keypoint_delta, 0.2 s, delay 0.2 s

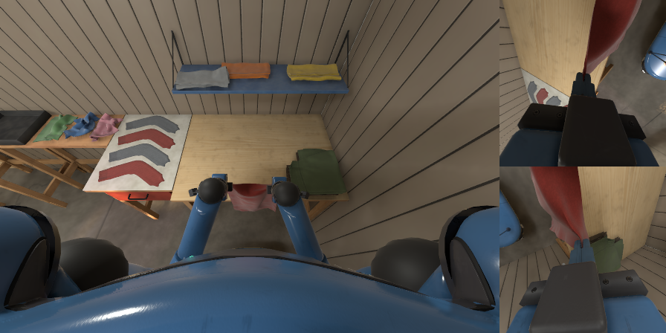R 110 660 307, 0 87 50, 0 -50 87, 4. L -109 638 308, 0 87 50, 0 50 -87, 3. Base. Head 0 58. Camera 859, 0 85 53, 100 0 0

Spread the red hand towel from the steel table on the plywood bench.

R500500500500497504500502496 L500500500500498504500502496 B500500501
